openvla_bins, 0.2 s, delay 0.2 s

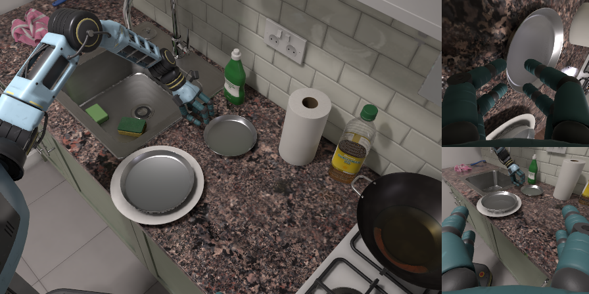R -69 292 738, -4 -64 77, 100 -3 3, 112, tips 19 -66 131, 19 66 131, -19 66 131, -19 -66 131. L -53 -94 1282, 56 69 46, 70 -10 -70, 21, tips 19 18 131, 19 -19 131, -19 -19 131, -19 18 131. Camera 1023, 1 -60 -80

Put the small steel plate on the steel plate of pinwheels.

128 128 128 128 128 128 255 128 128 128 128 128 128 128 128 128 128 128 128 130 131 131 128 128 128 46 128 128 128 128 128 128 128 128 128 128 128 128
